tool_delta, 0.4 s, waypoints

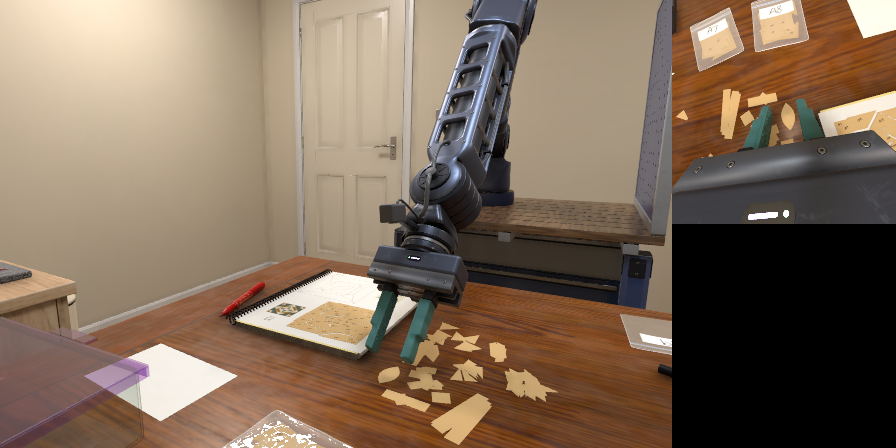R 64 232 467, -40 72 -57, -82 0 58, 35. Camera 268, 0 18 98, 100 1 0

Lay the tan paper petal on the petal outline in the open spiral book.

R500500502500500501495
